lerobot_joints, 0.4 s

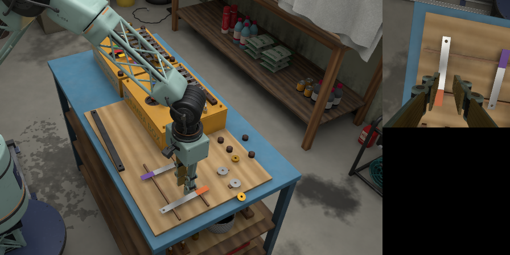R joints 43 37 95 1 48 134, 617 -548 92, 0 1 -100, -4 100 1, 31. Torso joints 17. Base. Camera 206 -1215 1072, 39 62 -68, 86 -51 3
{"j1.pos": 43.3, "j2.pos": 37.2, "j3.pos": 95.4, "j4.pos": 1.0, "j5.pos": 47.8, "j6.pos": 133.9, "grip.pos": 18, "t1.pos": 16.8, "forward.pos": 0.0, "left.pos": 0.0, "turn_left.pos": 0.0}

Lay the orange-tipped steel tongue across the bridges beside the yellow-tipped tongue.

{"j1.pos": 43.9, "j2.pos": 38.4, "j3.pos": 96.1, "j4.pos": 0.2, "j5.pos": 45.4, "j6.pos": 133.4, "grip.pos": 18, "t1.pos": 16.9, "forward.pos": -0.1, "left.pos": 0.2, "turn_left.pos": 0.0}
